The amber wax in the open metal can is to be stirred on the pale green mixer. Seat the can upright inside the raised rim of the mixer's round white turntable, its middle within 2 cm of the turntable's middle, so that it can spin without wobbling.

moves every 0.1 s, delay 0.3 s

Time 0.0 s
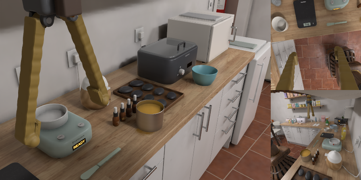C528 R469568351500600500561500579140

hold
R502501504
R504503511501500502500
R508506521501500503500
R513509531501500504500
R517512540502501504500
R519513544503501505500
R520514547503501505500
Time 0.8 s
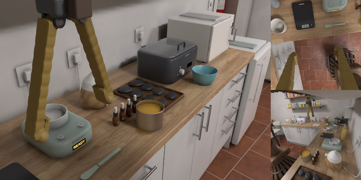C528 R472570357497600501561501579140

R520514548503501505500
R519514548504500506500
R519514548505500506500
R520513548506500506500
R519514547506499506500
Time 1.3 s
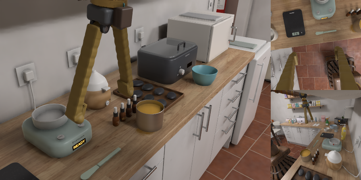C528 R483579384487599504561505579140

R519513547506499506500
R520514548506500506500
R520514548506500506500
R519515547506500505500
R518517547507500505500
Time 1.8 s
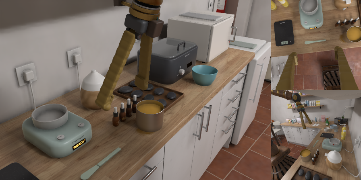C528 R493586407476596511560506580140

R519519546507500505500
R519521545506500504500
R518523544506501504500
R517526543506501503500
R517528542506501503500
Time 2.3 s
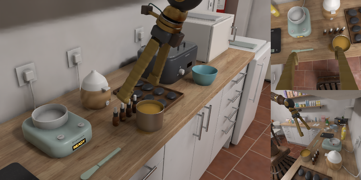C528 R503595433466592519559505581140

R516531541505502502500
R515534538504503502500
R514534533504503501500
R512532528503503501500
R508527522
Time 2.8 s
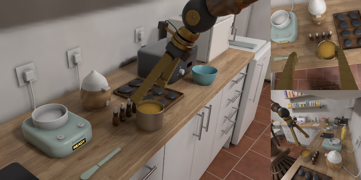C528 R512610455461588527560502580140

R505521515501502499500
R504512508501502499500
hold
hold
hold
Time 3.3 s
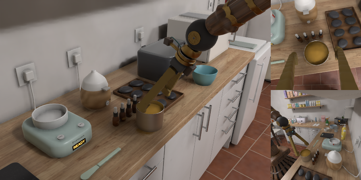C528 R518625467461587531563501578140

hold
R497504502
R494510503
R492518505
R490523507
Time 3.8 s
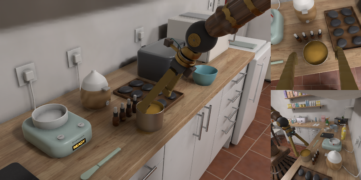C528 R518625468461587532563500577140

R489524509
R490521508
R492517506
R495512504
R497506503
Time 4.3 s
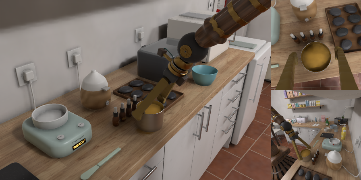C528 R513636471462587531563500577140

R499502501
hold
hold
R500499500500500500460
R500499500500500500460
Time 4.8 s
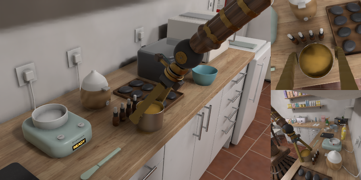C528 R511641473461587531563500577140

R500499500500500500460
hold
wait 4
R500500500500500500460
R500500500500500500460
R500500500500500500460
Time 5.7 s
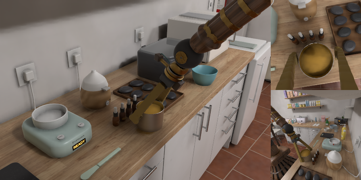C528 R510641473461587531563500577132

R500500500500500500490
R500500500500500500490
R500500500500500500490
R500499500
R500493500
